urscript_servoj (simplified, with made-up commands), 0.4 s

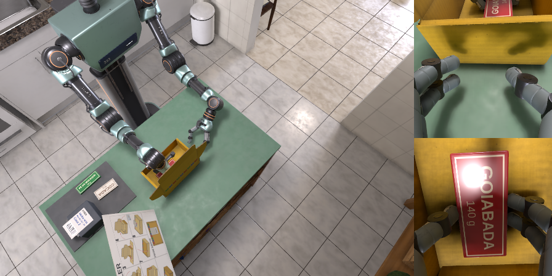R joints 35 3 67 9 -102 2, 598 -231 23, 0 12 -99, 100 -2 0, 50, tips 0 -34 145, 12 33 146, -12 33 146. L joints 34 -8 53 52 -77 -7, 614 -37 45, 12 -85 -52, -99 -4 -16, 50, tips 0 34 146, 12 -33 146, -12 -34 147. Torso joints 795. Base. Camera 1003 -370 1251, -27 30 -91, 76 65 -1
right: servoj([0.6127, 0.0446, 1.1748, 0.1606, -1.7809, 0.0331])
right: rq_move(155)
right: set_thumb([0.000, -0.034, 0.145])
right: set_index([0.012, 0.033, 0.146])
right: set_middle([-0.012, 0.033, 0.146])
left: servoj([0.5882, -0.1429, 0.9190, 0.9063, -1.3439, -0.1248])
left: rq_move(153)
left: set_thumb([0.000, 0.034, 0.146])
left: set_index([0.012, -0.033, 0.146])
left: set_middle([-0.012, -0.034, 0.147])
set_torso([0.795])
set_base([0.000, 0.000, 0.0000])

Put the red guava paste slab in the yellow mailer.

right: servoj([0.6143, 0.0465, 1.1710, 0.1620, -1.7789, 0.0320])
right: rq_move(148)
right: set_thumb([0.000, -0.037, 0.145])
right: set_index([0.012, 0.035, 0.146])
right: set_middle([-0.012, 0.035, 0.146])
left: servoj([0.5878, -0.1429, 0.9199, 0.9061, -1.3441, -0.1245])
left: rq_move(154)
set_base([0.000, 0.000, -0.0001])
